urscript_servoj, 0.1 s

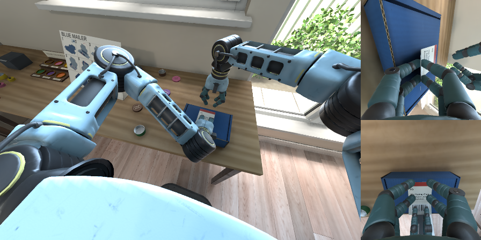R joints 105 1 -110 62 -67 80 -34, 528 25 136, 0 0 -100, 2 -100 0, 21, tips 19 -19 131, 19 19 131, -19 19 131, -19 -19 131. L joints 94 18 -114 129 -147 94 119, 424 24 89, 76 0 -65, 65 -2 76, 0, tips 19 6 130, 19 -6 130, -19 -5 131, -19 6 130. Torso joints 587. Base. Head 20 55. Camera 122 26 535, 53 20 -82, 35 -94 0
servoj([1.8367, 0.0101, -1.9224, 1.0796, -1.1710, 1.4023, -0.6017]) # right
rq_move(206) # right
set_thumb([0.019, -0.019, 0.131]) # right
set_index([0.019, 0.019, 0.131]) # right
set_middle([-0.019, 0.019, 0.131]) # right
set_ring([-0.019, -0.019, 0.131]) # right
servoj([1.6416, 0.3063, -1.9939, 2.2599, -2.5614, 1.6382, 2.0773]) # left
rq_move(255) # left
set_thumb([0.019, 0.006, 0.130]) # left
set_index([0.019, -0.006, 0.130]) # left
set_middle([-0.019, -0.005, 0.131]) # left
set_ring([-0.019, 0.006, 0.130]) # left
set_torso([0.587])
set_base([0.000, 0.000, 0.0000])
set_head([0.3522, 0.9645])

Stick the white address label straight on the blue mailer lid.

servoj([1.8398, 0.0697, -1.9453, 1.2443, -1.1964, 1.3364, -0.5100]) # right
rq_move(205) # right
set_thumb([0.019, -0.003, 0.126]) # left
set_index([0.019, 0.005, 0.126]) # left
set_middle([-0.019, 0.006, 0.125]) # left
set_ring([-0.019, -0.009, 0.121]) # left
set_base([0.000, 0.000, -0.0001])
